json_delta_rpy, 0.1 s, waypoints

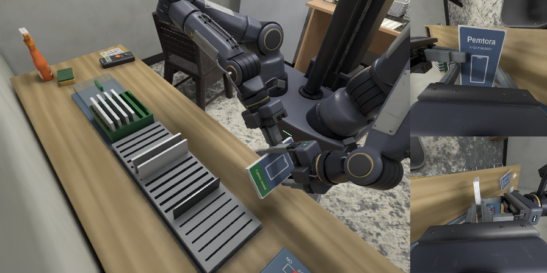R 358 125 966, 1 70 -71, 1 71 70, 10. L 387 161 946, 0 -70 -71, 0 71 -70, 85. Base. Camera 777 316 1449, -45 -52 -73, -77 64 2

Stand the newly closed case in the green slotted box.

{"right": {"position": {"x": 0.0, "y": -0.1, "z": -0.4}, "rotation": {"roll": 0.4, "pitch": 0.0, "yaw": 0.4}, "grip": 0.06}, "left": {"position": {"x": -0.2, "y": -0.2, "z": 0.8}, "rotation": {"roll": 0.2, "pitch": -0.3, "yaw": 0.4}, "grip": 0.94}, "base": {"forward": 0.1, "left": 0.0, "turn_left": 0.0}}
